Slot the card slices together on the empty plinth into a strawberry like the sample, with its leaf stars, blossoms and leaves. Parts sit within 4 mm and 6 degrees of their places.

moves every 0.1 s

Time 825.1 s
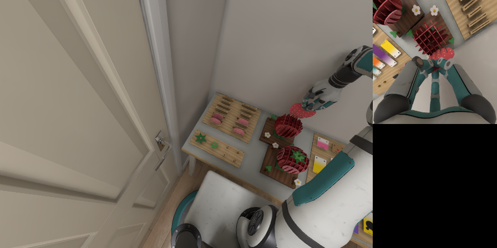C560 R643648351495600499549504587010t500489646i509498647m507512646r493512646l491498647e591547276

R500513500
R499514499
R499514499
R499511499
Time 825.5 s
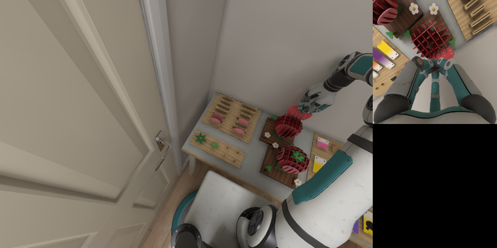C560 R643655352495600499549504587010t500489646i509498647m507512646r493512646l491498647e592549278

R499507498
R499504498
R500501498
hold
hold
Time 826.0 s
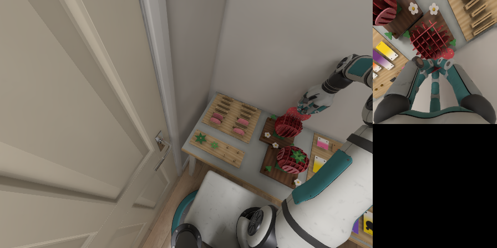C561 R643656352495600499549504587010t500489646i509498647m507512646r493512646l491498647e592549278

hold
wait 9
R503502497502499504500l502504498
R505504496504499507500
R504505497
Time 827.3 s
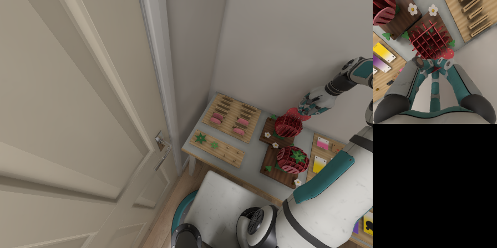C560 R644657351489599502549504587010t500489646i509498647m507512646r493512646l490498647e594550278

R500505498
R496505500499500498500
R494506502497500495500
R493509502496500494500i498504498
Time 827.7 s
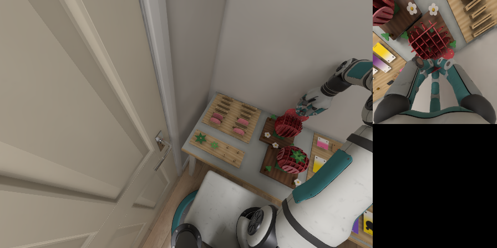C560 R642660352493600499549504587010t500489646i509498647m507512646r493512646l490498647e594550279

R494512502497500494500
R496514501498501496500
R499513499t500502498
R500508498
